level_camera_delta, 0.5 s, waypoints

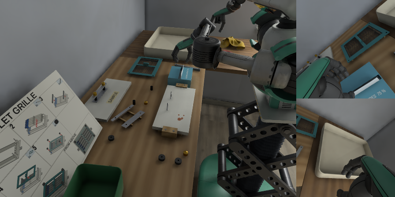R 423 415 1340, 0 100 1, -73 -1 68, 34, tips 15 22 124, 24 72 125, 7 71 125, -10 40 66, -22 39 60. L 188 506 1093, 0 100 -1, 97 0 -24, 36, tips 15 -21 125, 21 -72 125, 4 -72 125, -12 -73 122, -28 -75 109. Camera 638, 0 57 82, 100 0 0

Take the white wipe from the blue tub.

R499500500t500500500i500500500m500500500r500500500l500500500 L502561505500499500499i500500500m500500500r500500500l500500500
